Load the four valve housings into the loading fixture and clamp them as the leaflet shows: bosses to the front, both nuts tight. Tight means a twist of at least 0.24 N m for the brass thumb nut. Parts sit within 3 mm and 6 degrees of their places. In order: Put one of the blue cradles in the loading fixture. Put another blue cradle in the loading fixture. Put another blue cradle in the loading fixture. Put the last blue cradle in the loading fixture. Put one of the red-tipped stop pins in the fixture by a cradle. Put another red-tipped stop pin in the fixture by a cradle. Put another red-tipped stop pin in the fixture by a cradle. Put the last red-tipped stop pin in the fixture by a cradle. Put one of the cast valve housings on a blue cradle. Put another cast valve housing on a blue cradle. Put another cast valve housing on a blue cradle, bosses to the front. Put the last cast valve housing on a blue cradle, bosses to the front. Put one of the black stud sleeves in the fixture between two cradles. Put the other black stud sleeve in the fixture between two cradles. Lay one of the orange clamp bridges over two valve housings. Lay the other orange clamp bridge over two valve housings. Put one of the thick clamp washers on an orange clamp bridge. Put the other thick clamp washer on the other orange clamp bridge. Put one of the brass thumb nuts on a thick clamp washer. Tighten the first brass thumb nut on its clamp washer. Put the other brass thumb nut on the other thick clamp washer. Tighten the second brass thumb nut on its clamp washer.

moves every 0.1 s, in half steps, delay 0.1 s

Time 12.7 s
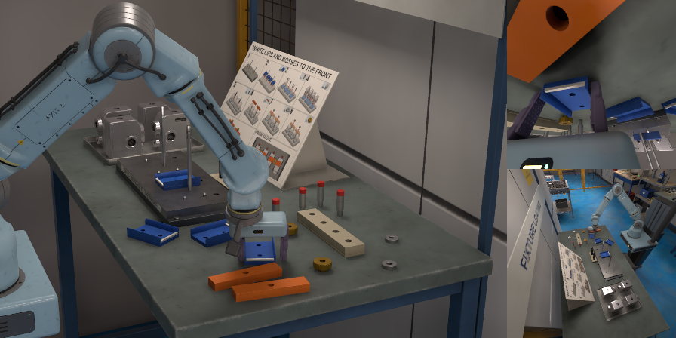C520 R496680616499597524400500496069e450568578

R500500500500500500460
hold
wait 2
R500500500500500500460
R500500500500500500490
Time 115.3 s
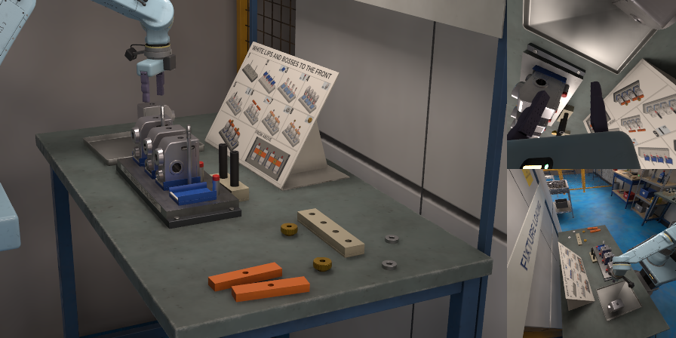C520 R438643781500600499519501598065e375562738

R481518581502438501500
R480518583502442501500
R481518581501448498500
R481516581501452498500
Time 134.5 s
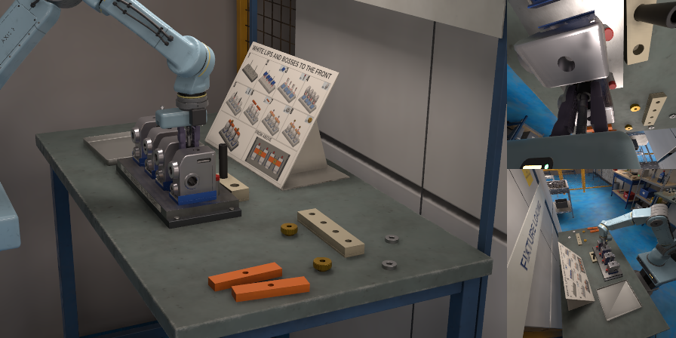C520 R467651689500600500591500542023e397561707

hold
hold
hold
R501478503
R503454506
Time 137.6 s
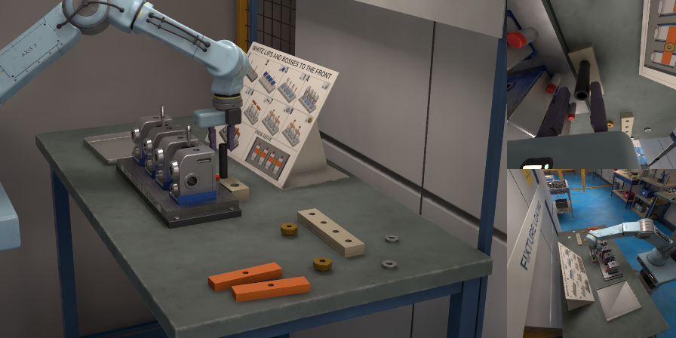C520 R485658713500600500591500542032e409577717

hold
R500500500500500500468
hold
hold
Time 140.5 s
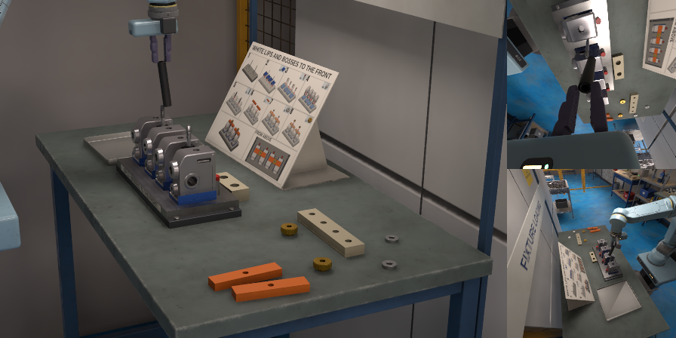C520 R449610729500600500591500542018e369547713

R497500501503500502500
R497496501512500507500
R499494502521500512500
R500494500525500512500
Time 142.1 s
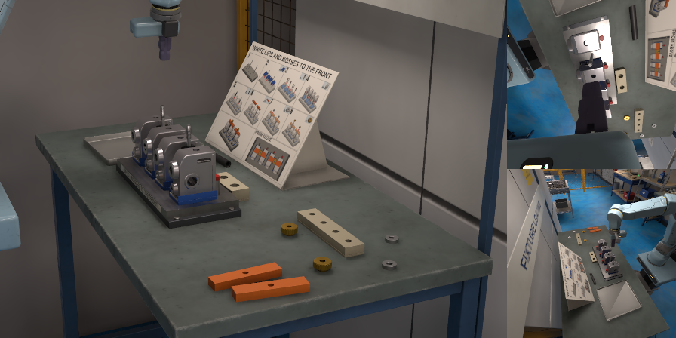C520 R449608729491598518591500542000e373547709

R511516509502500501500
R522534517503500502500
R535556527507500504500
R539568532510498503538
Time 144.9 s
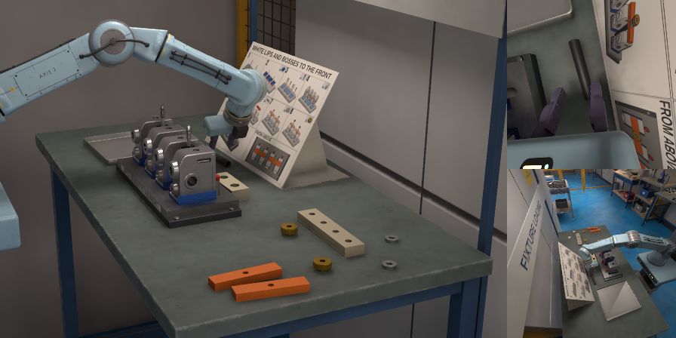C520 R483669757476584548589500545038e420597719

hold
R500514500500490500500
R500530500502482501500
R500538500502488501500
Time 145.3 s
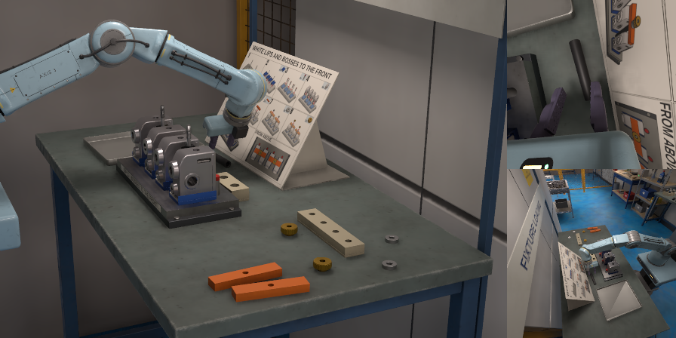C520 R483672757472584546586500551038e422600719

R499532497500496500500
R497530498
R498530499
R497522498
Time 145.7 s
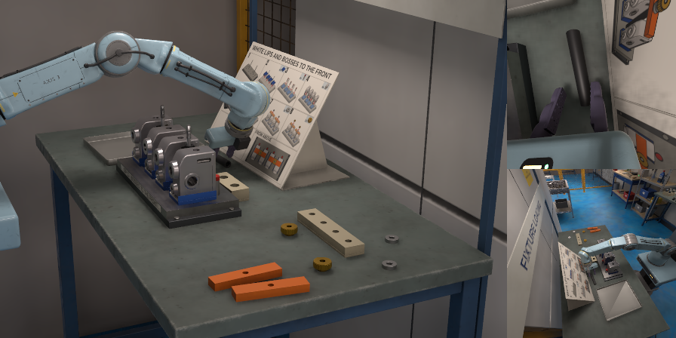C520 R483679756471584546585500553038e423604719

R497510498
hold
hold
R500500500500500500462
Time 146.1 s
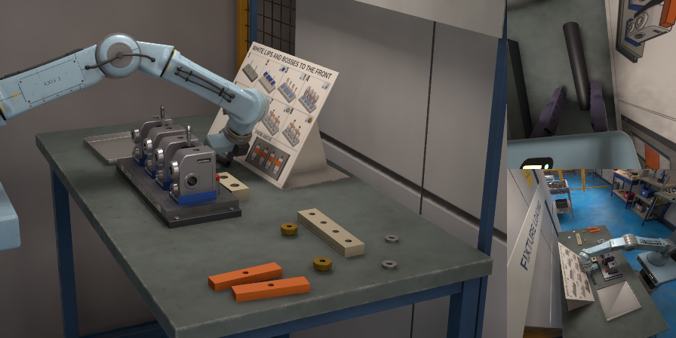C520 R482680756471584546585500553038e423604719

hold
hold
hold
hold
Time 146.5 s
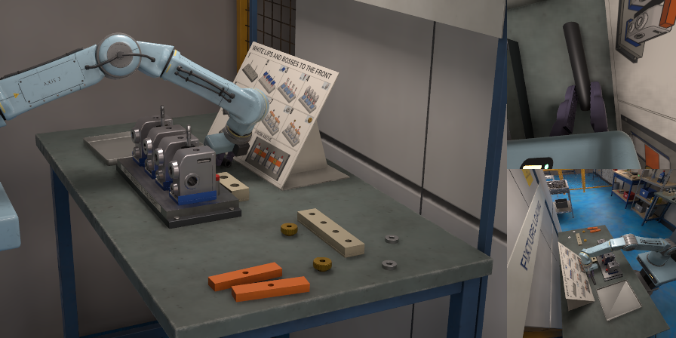C520 R482680756471584546585500553019e423604719

hold
hold
hold
R498478499
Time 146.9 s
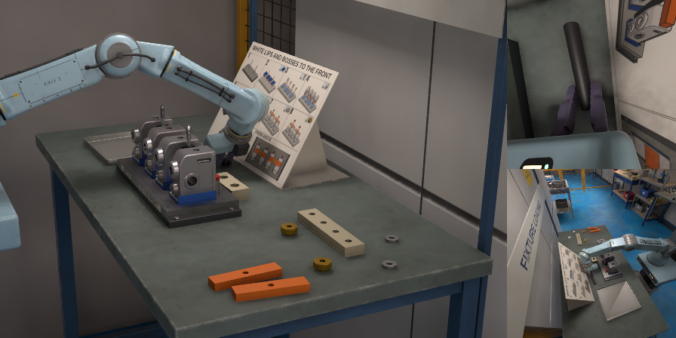C520 R482680756471584546585500553019e423604719

R498458499497500498500
R499444495488502493500
R496446491476502486500
R496456486463502476500
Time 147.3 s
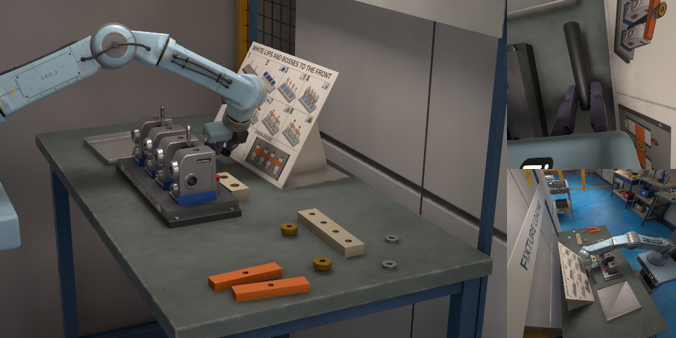C520 R482669755479591535585500552019e418595722

R497472482453502470500e440458567
R499478481446504469500e435470576
R498476483445504468500
R499476481445504468500
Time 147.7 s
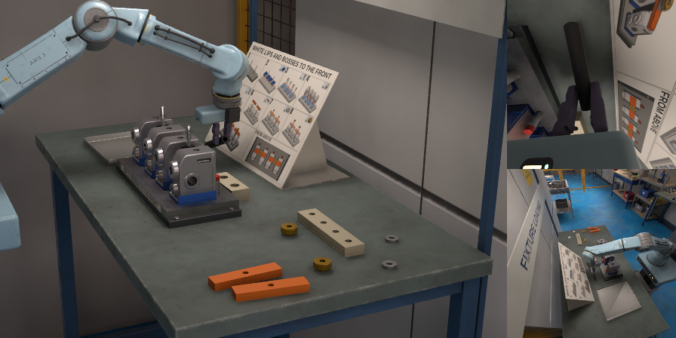C520 R482664751498600503586500550019e406588736

R498478483442504469500
R498480483442504469500
R497480482442504469500
R497484482440504468500
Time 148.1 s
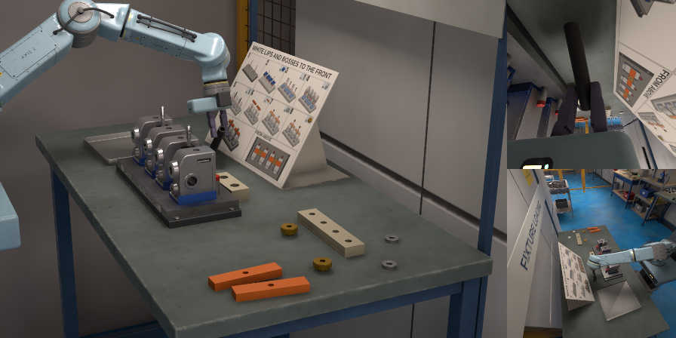C520 R481660747520590462588501548019e393592752

R496490484440504468500
R497498485447504472500
R496502486456502477500
R495506488466502483500
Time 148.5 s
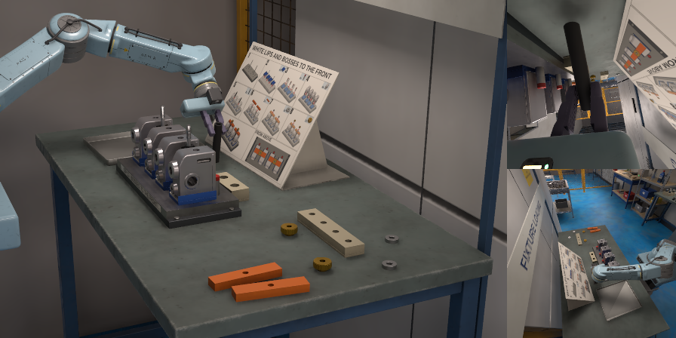C520 R480658743535564432589501546019e384606765

R494504494479502488500
R498502496490500494500
hold
hold
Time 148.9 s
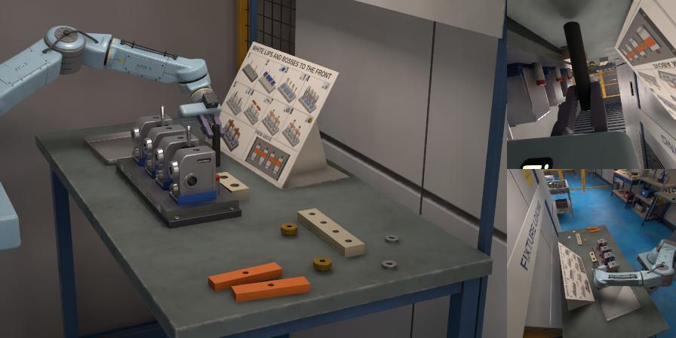C520 R480659743538555425589500546019e382611769

hold
R500512500
R500522500
R500522500
R500512500
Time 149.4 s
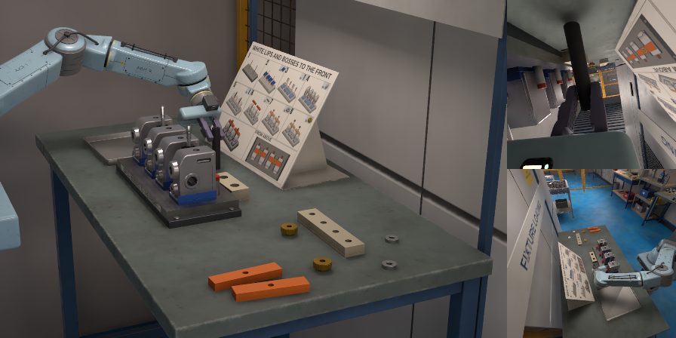C520 R480662743538555425589501546019e382613769

hold
hold
R500504500500500500519
hold
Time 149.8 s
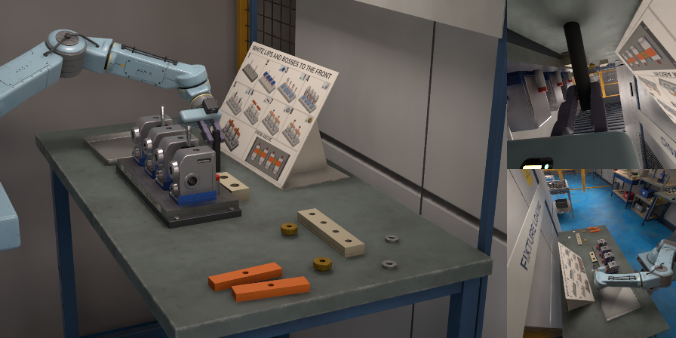C520 R480663743538554425589500546023e382613769

hold
R500500500
hold
hold
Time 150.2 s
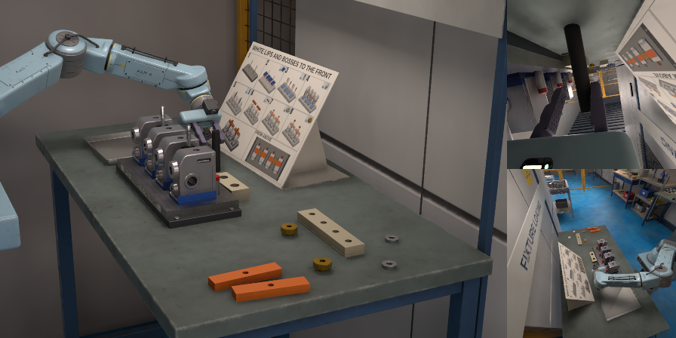C520 R480663743538554425589500546038e382613769

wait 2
R503480502503500502500
R508460502510500506500
R507440500518500508500
R504436498529502514494
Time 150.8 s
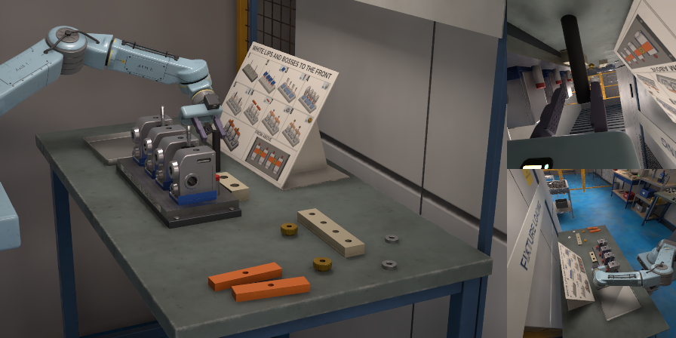C520 R481655743536561430589500546038e384605766

R498458499548500525500
R498484499566500534500
R498498499571500537500
R498500503566498534500
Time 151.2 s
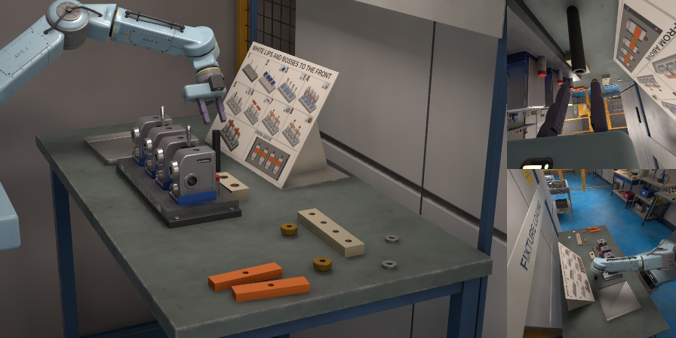C520 R481650743522587456589500545032e392586749

R499500506557498529500
R498500503546500524500
R499502502532500516500
R500502500522500510500
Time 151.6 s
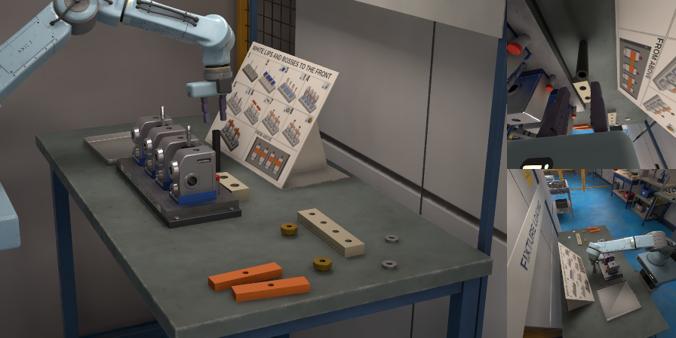C520 R480649744503600493589500545032e400579735

hold
R501502498503500502500
hold
R500500500
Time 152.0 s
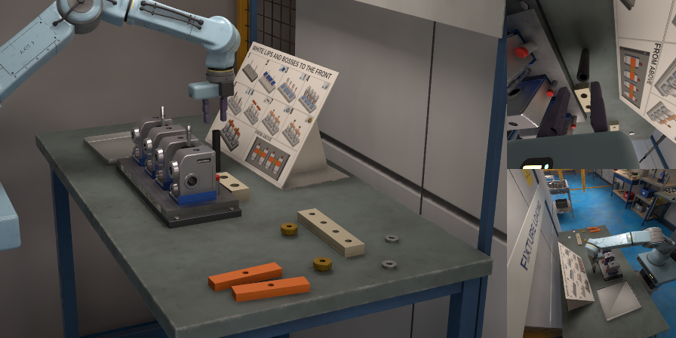C520 R480650744500600500589500546032e401579733

R499504502
R499518502
R499532502e502516513
R499534502
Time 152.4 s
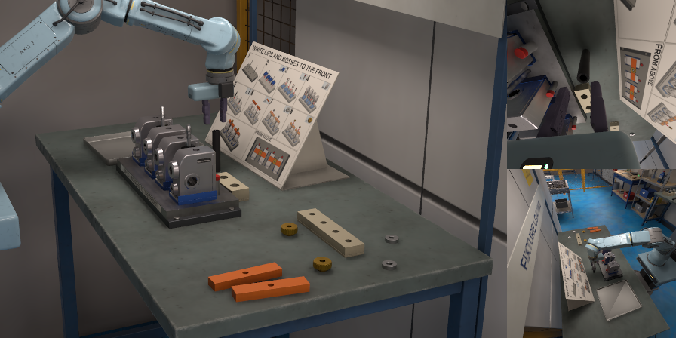C520 R480653744500600500589500545032e402581734

R497530501
R499522497
R500520500
R498514499
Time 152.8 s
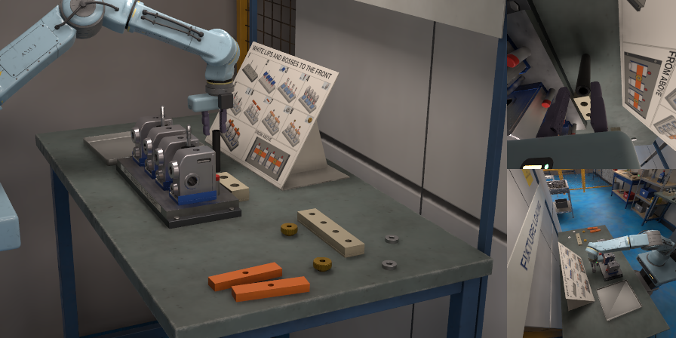C520 R480658744500600500589500545032e402583735

R497510498
hold
hold
R500500500500500500468
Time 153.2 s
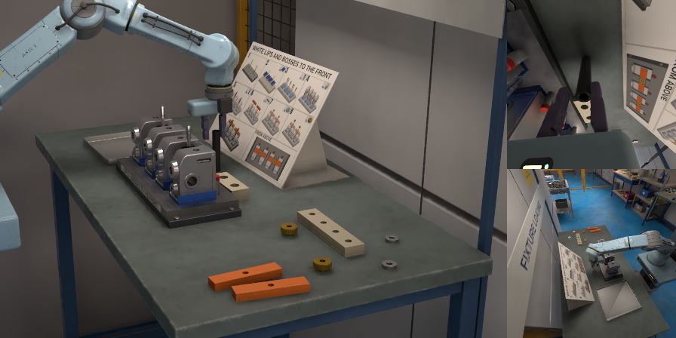C520 R479660744500600500589500545032e402583735

hold
hold
hold
hold
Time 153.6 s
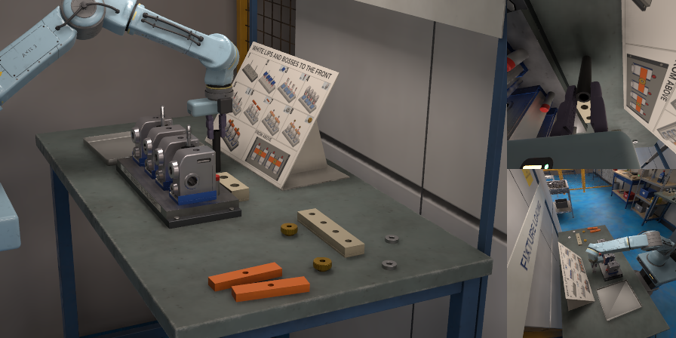C520 R479660744500600500589500545019e402583735

hold
hold
hold
R497478498
R490456497
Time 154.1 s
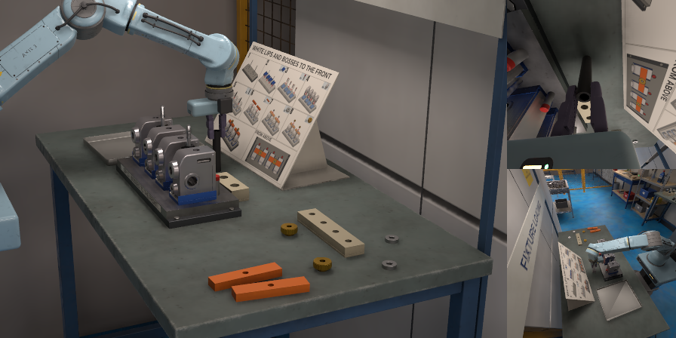C520 R479660744500600500589500545019e401582735

R478434490
R470424485
R460416481
R456414479499502502500
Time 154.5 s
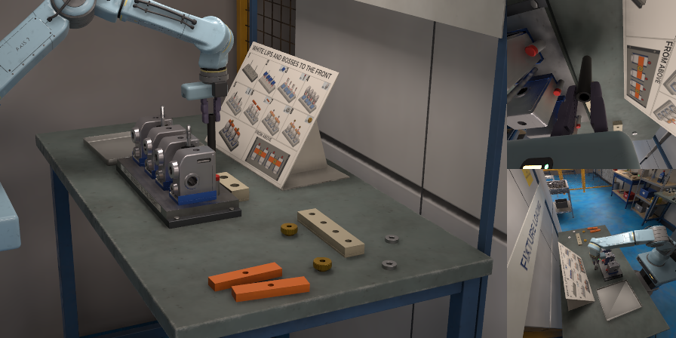C520 R473642741501600500589499545019e394571732

R455416478
R455414478499502502500
R453412477
R455416478500502500500
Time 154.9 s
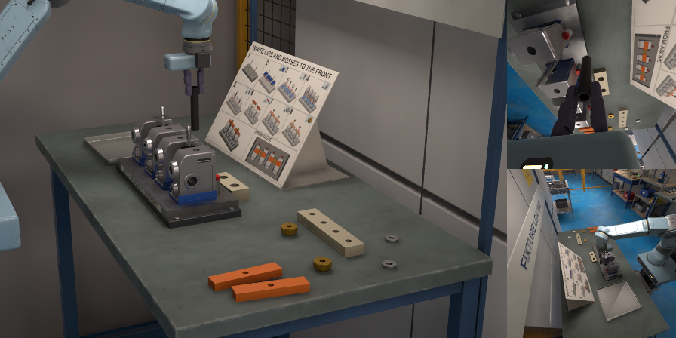C520 R463624736500600500590500544019e383559726

R456422479
R456432479499502502500
R456456479
R458482480
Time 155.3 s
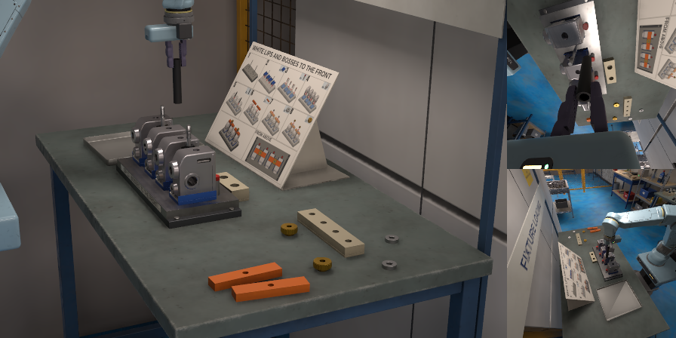C520 R455610732500600500590500543019e373551720

R468498484
R478504490500502500500
hold
R497502501
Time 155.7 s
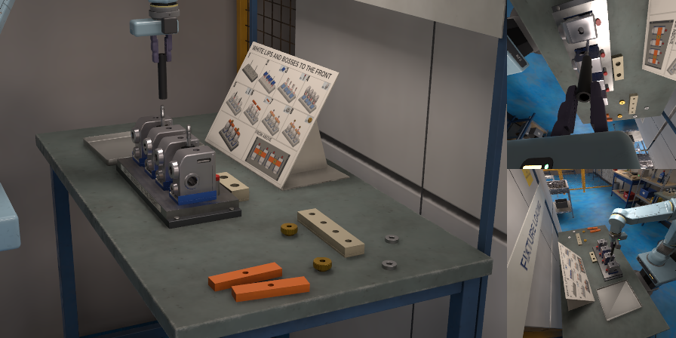C520 R449610729500600500591500542019e369548717

hold
hold
R501508498
R501518498e500502512
R501524498
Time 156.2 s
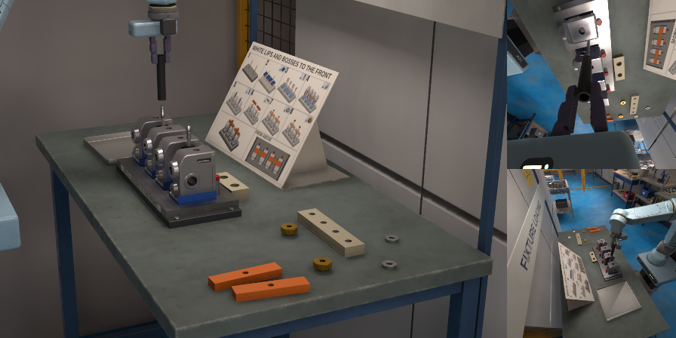C520 R449611729500600500591500542019e369548718

R500524500
hold
R500506500
hold
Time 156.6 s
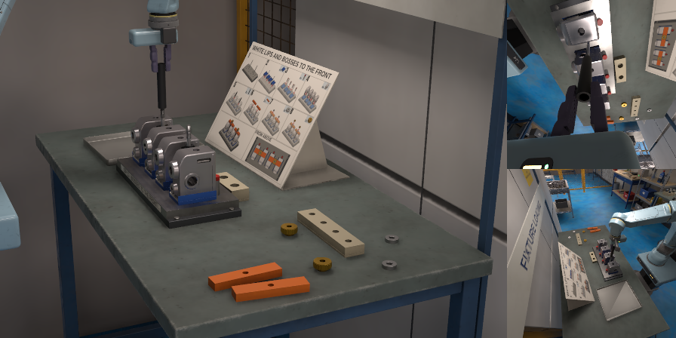C520 R449615729500600500591500542019e369549719

hold
R500514500
R500530500
R500550500
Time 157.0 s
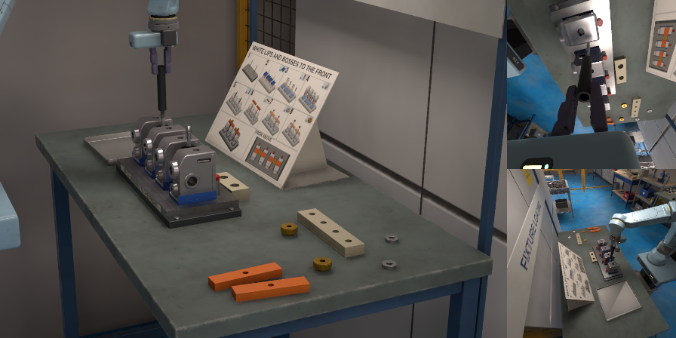C520 R449618729500600500591500542019e370549720

R500560500
R500570500
R500574500
R500574500
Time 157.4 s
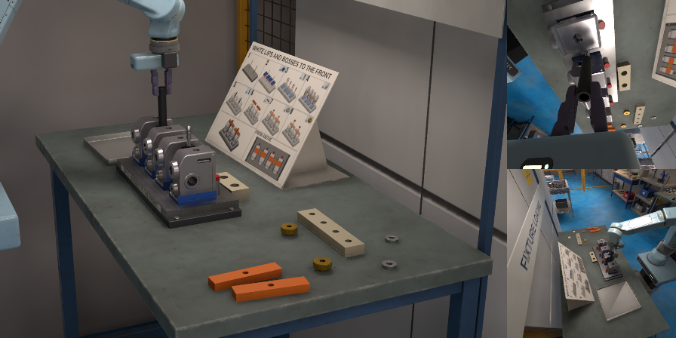C520 R449633729500600500591500542019e373552724

R500570500
R500560500
R500550500
R500536500
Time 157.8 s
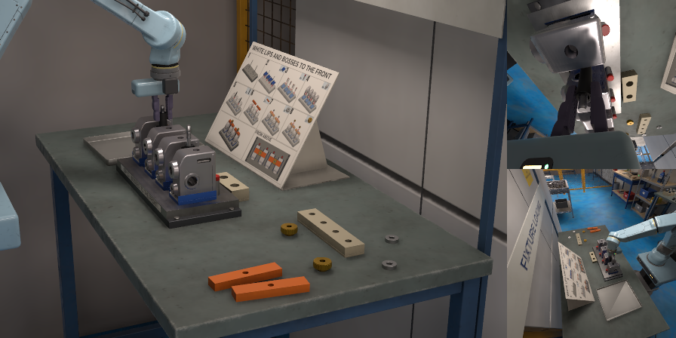C520 R449646729500600500591500542019e377556727

R500528500
R500516500
R500510500498500499510
R500504500500500500507
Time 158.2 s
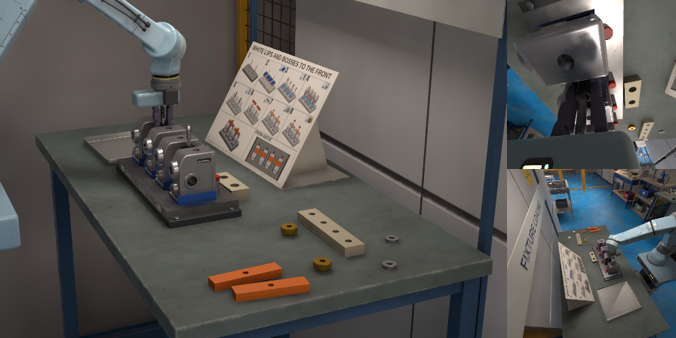C520 R449651729500600499591500542019e378558728

R500502500500500500500
hold
hold
hold
hold
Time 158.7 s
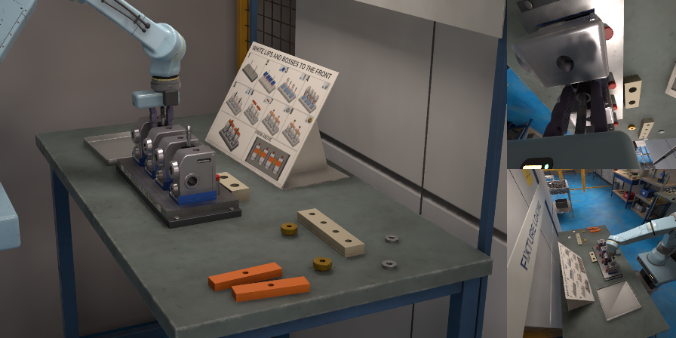C520 R449651729500600499591500542026e379558728

R502478501
R502454501
R502442501
R500440500
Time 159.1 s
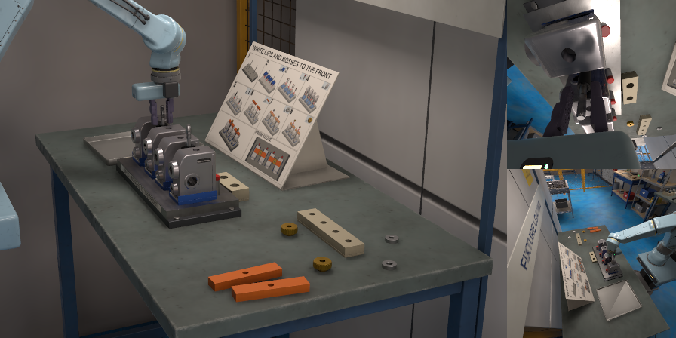C520 R449642729500600499591500542026e376555726

R498438499
R491436495
R465458484
R436488475
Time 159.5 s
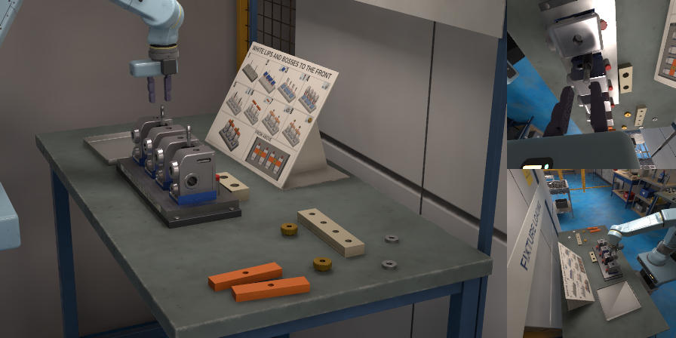C520 R444631727500600499591500542026e370550721

R425526470
R431556472
R436568475
R441562478
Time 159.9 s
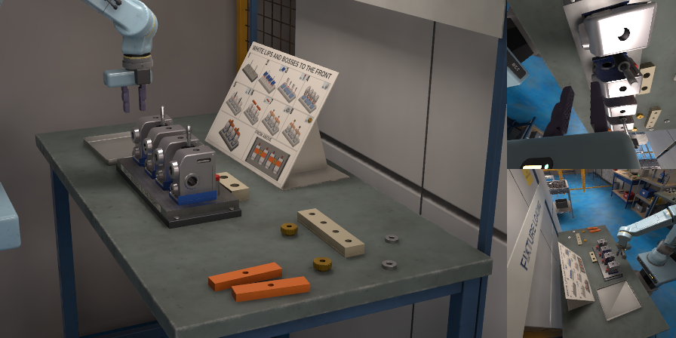C520 R431641721500600499591500542026e362545716

R451552481e490498501
R462542485
R474528489
R483518493
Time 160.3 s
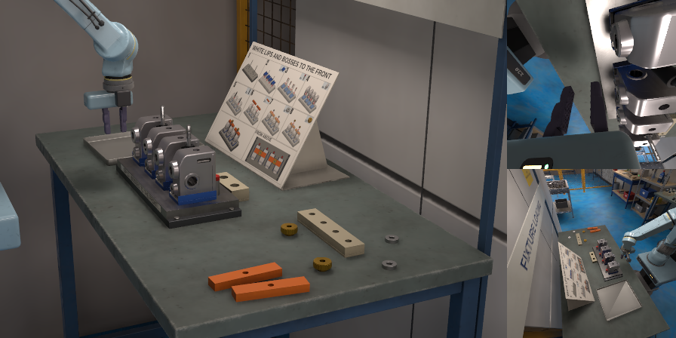C520 R422650718500600499591500542026e360545716

R491510495
hold
R500500500
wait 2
B500496500
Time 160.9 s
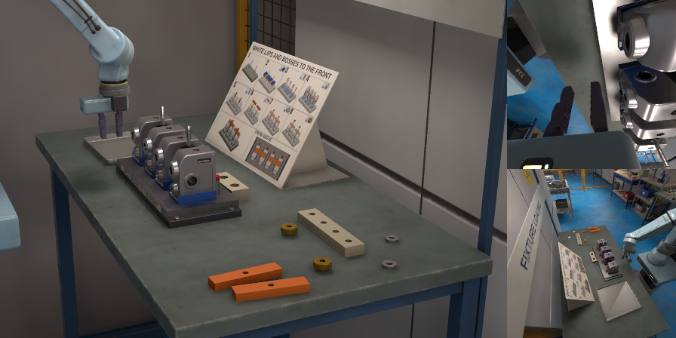C520 R421651718500600499591500542026e360545716

B500488500
B500478500
B500470500
B500462500
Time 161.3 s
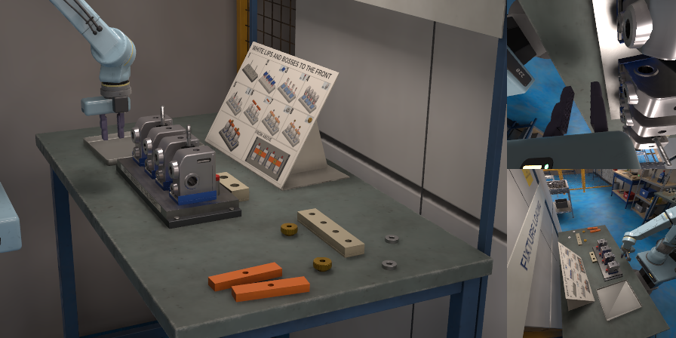C520 R424651710500600499591500542026e364545709

B500455500
B500448500
B499444500
B499439500
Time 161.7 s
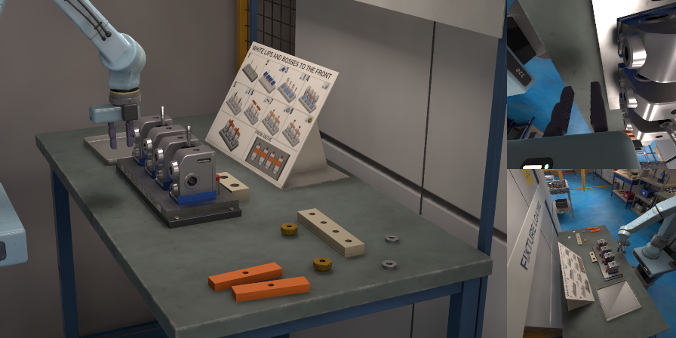C520 R433651691500600499591500542026e373545689

B500436500
B500433500
B500431500
B500432500
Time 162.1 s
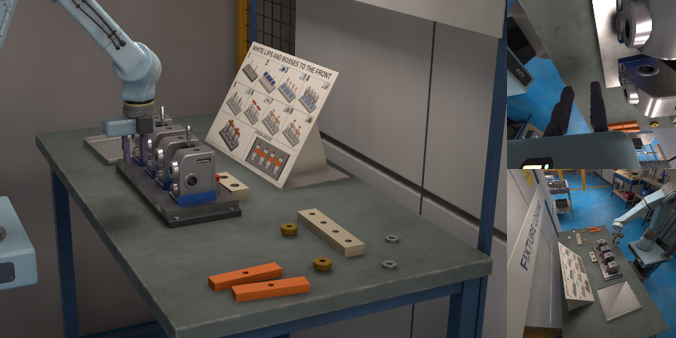C520 R446651664500600499591500542026e385545663

B500434500
B500435500
B499439500
B499443500
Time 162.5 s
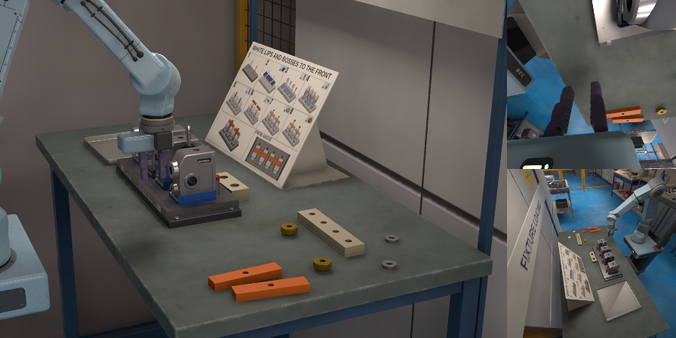C520 R457651639500600499591500542026e397545637

B500449500
B500456500
B500462500
B500470500
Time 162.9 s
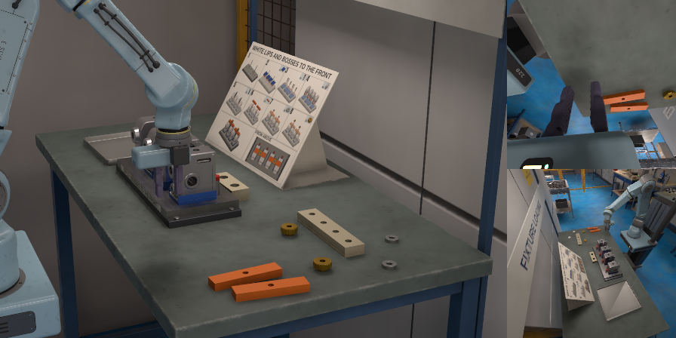C520 R465651621500600499591500542026e405545619

B500478500
B500488500
hold
hold
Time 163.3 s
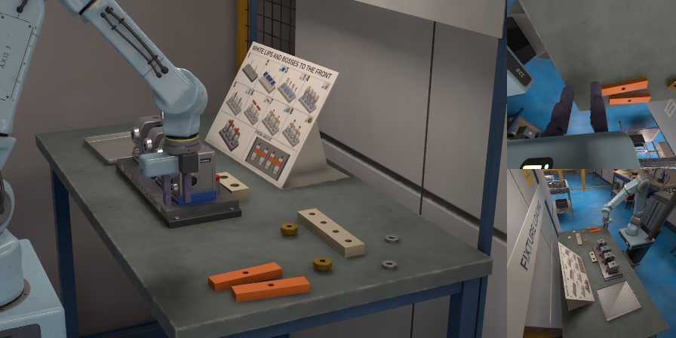C520 R468651615500600499591500542026e408545614

R515506490500490500500 B500500500
R534514478500478500517
R549522468500462500500
R555526465500448500500
